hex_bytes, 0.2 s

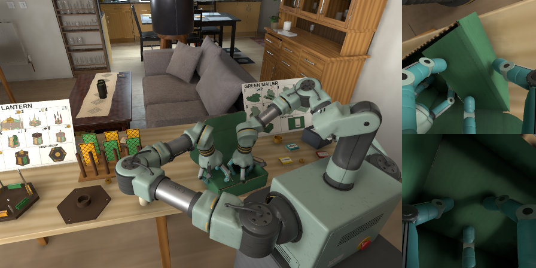R 185 789 835, -1 100 0, -90 0 -43, 48, tips 0 -32 145, 27 15 145, -29 16 145. L 73 723 769, 28 95 13, -86 31 -40, 72, tips 0 45 146, 38 -22 146, -38 -22 146. Base. Camera 1605, 1 56 83, 100 -1 0

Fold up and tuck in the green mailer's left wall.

8008008008008008009A78008008008008008008008008007FB81989668A7FA804C438007687E67538607CD8AC85A7CD800800800
